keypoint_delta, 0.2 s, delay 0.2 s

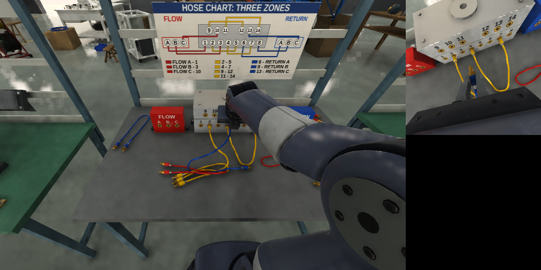R 107 399 483, 3 83 55, 100 0 -6, 15. Base. Head 0 44. Camera 585, 0 69 72, 100 0 0

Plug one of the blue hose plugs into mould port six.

R567547543510505490481505493 B500500500 E499500
